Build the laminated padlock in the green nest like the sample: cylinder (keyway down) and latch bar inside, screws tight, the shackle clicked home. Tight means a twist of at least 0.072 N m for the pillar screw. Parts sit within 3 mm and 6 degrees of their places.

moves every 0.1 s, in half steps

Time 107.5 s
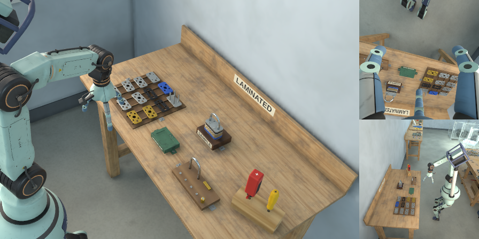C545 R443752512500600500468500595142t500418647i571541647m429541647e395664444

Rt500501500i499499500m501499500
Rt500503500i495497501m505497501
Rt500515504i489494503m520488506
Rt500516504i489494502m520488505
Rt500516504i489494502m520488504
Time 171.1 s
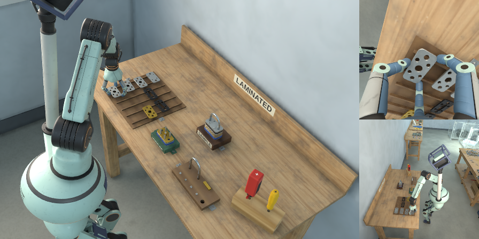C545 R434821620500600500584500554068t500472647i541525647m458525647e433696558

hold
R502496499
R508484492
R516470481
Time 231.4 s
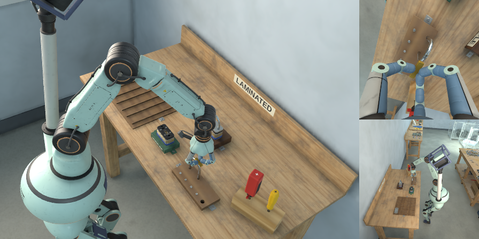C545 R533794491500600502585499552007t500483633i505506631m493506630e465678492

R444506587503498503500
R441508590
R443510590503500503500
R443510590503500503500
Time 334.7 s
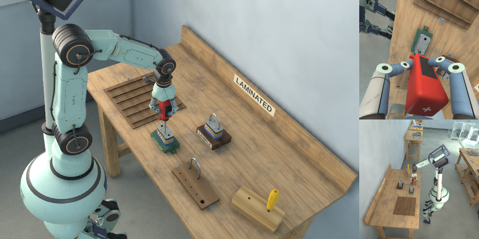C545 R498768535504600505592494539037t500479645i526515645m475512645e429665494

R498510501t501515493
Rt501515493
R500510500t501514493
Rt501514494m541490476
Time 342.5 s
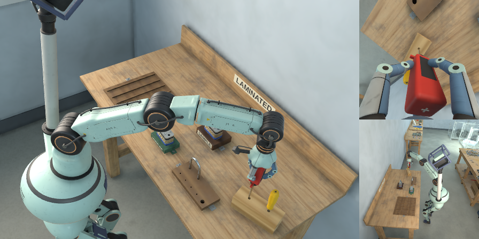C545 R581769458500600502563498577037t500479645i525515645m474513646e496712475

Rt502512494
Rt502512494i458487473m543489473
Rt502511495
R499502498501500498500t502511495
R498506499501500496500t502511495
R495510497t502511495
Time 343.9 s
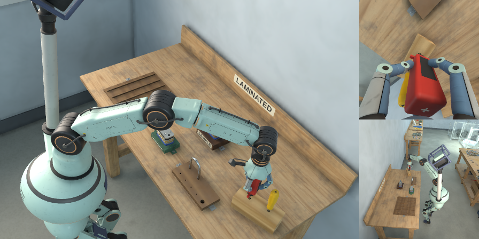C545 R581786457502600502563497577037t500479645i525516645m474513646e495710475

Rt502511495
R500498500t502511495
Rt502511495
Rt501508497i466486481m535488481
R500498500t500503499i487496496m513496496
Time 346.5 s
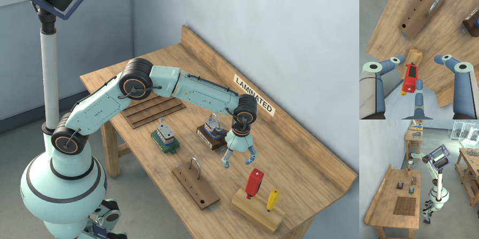C545 R561766474502600501573497569072t500457646i538522647m462522646e475685486

R416530564499516504500
R417532563499514504500
R423536560499514502500
R429544554501514502500
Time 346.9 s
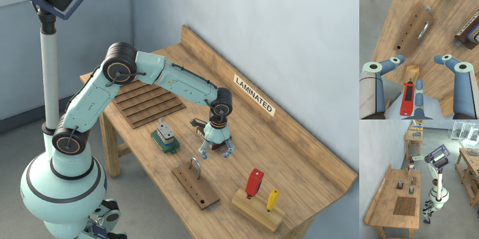C545 R546772486501600500579499561072t500457646i538522647m462522646e463676492

R441550544501510502500
R457556534501508502500
R471560524501506502500
R483558513
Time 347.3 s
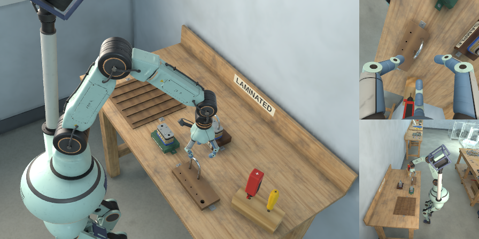C545 R534785495500600500584500554072t500457646i538522647m462522646e460675494

R491550506
R497530503
hold
hold
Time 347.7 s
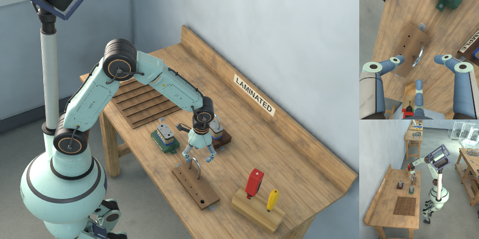C545 R533792496500600500584500554072t500457646i538522647m462522646e463677495

hold
hold
R500516500t500512500i490494500m510494500
R500530500
R500532500t500512500i490494500m510494500
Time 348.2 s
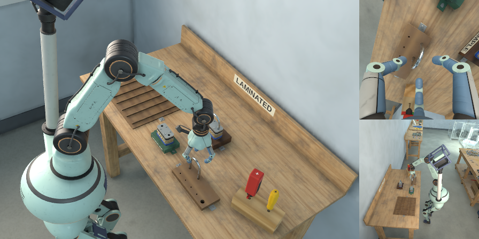C545 R532795496500600500584500554057t500465647i532519647m468518647e464678495

R500524500t500503499i496497499m504498499
R500514500t500513496i484490494m516491494
Rt500502499i497498499m503498499
Rt500512496i485491494m515491494
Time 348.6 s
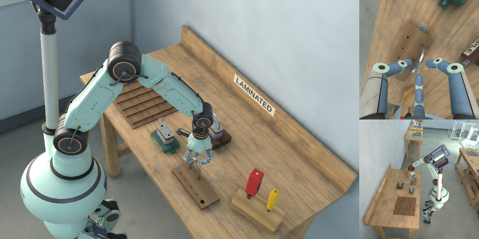C545 R533799496500600500584500554031t500476644i520511644m480512643e466679495

Rt500496502i504503503m496502503
Rt500504500i494497499m506497499
Rt500498503i502502504m497502504
Rt500501502i499500502m500500502
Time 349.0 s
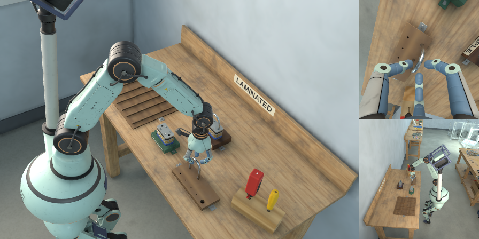C545 R533799496500600500584500554027t500477645i518510645m483510644e466679495

Rt500501501i500500502m500500502
Rt500504501i497498501m503498501
Rt500505500i496497500
Rt500505500i496497500m504498500
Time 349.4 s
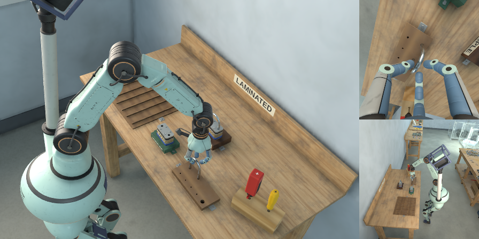C545 R533799496500600500584500554022t500481647i516509647m484510647e466679495

Rt500505500i495497500m504497500
Rt500505500i495497500m504497500
Rt500505500i495497500m504497500
Rt500500499i499500500m503499500
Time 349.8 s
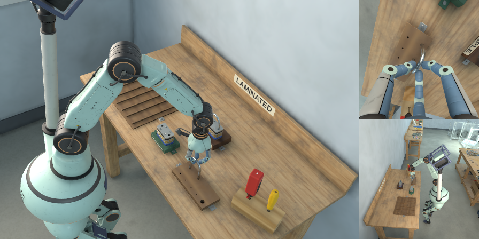C545 R533798496500600500584500554014t500484647i512507648m487508647e466679495

Rt500508496i489493494m510494494
Rt500516491i480488486m519489487
Rt500522487i475484480m523485481
Rt500522487i482486485m517487486
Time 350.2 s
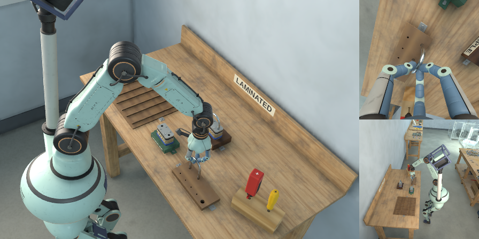C545 R533799496500600500584500554004t500486646i505506644m494505643e466679495

Rt500522487m516487488
Ri484485486m515487488
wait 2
R500484500i485484486m514486488
R498468501
R494460508
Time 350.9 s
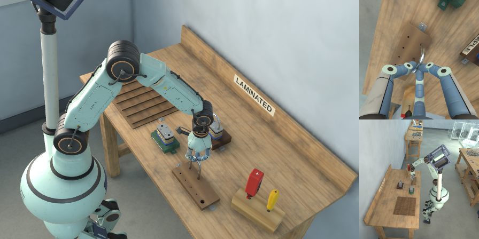C545 R532796496500600500584500554004t500486646i505505644m494505643e464678495

R486456518i485484487m513485489
R476456535
R465460549i486483487
R455464564501502502500
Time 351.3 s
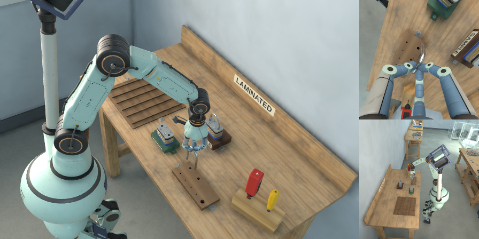C545 R528786504501600500584500554004t500485646i505505644m494505643e456673497

R447470574
R443472583501502502500
R440472586500502500500i487483487m512485489
R438474587500502500500
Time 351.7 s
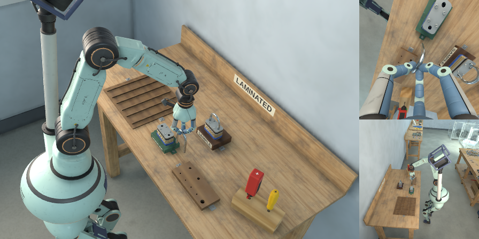C545 R516780521500600499585500553004t500485646i506505644m494505643e446669499

R442476584501502502500t500523487m511485490
R446484578501502502500
R452494569502502501500t500523486i488483488m510485490
R465510549502502501500
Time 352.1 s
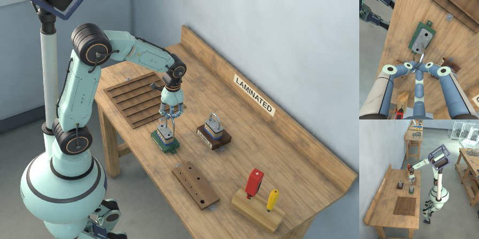C545 R504777538500600499586500551004t500485646i506504644m494504644e441668501

R479520530
R491518513t500524486i489482489m510485491
R499506502
hold
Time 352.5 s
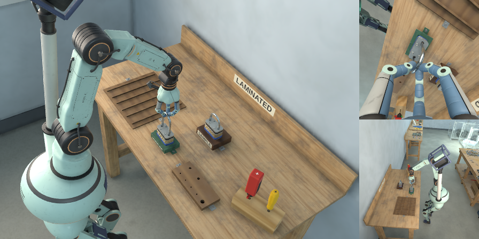C545 R502780542500600500586500551004t500485646i506504644m494504644e441668502

Rt500524485i490482488m509485491
hold
Rm508484491
hold
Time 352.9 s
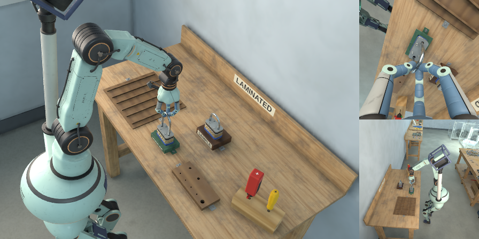C545 R502780542500600500586500551004t500485646i506504644m494504644e441668502

hold
R499502504t500525485i491482489m507485492
R500506506
R502508506
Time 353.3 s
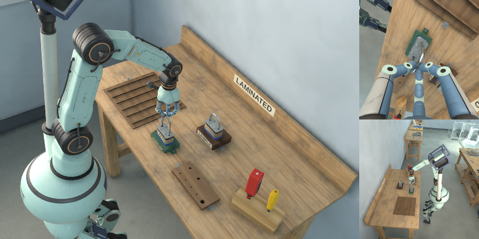C545 R502781543500600500586500551004t500485646i506504644m494504644e442669502

R501508502
R500506500
hold
hold
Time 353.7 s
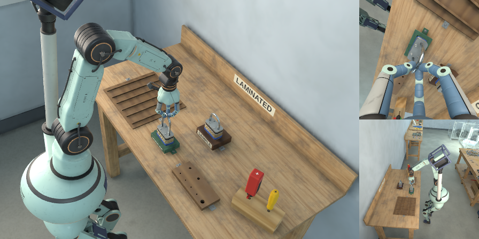C545 R502782543500600500586500551004t500485646i506504644m494504644e443669503

hold
R498512501
R498528499
R498534499
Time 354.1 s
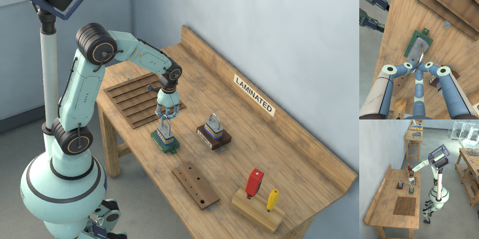C545 R501786543500600500586500551004t500485646i506504644m494504644e444669504

R498532499t500526484i492482490m506484492
R498524501
R498516501
R500508500
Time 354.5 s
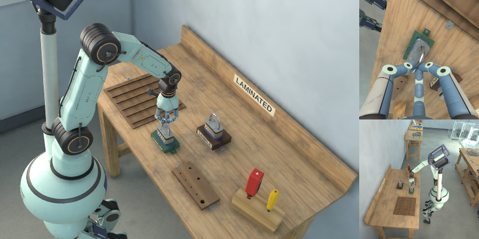C545 R501791543500600500586500551004t500485646i506504644m494504644e447671506

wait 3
R500500500t500514493i494493496m504494497
Rt500499500i499500500m501500500
Rt500498500i502501500m498501500
Rt500496500i504501500m496501500
